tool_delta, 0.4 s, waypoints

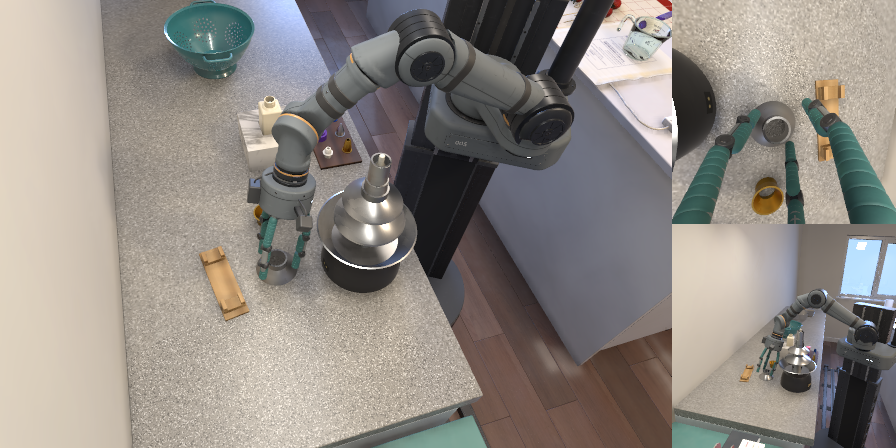R -60 866 544, -14 94 -31, -38 -34 -86, 74. Base. Camera 912, 6 80 60, 100 -8 0

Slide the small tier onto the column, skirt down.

R500499501500500500475 B500500500
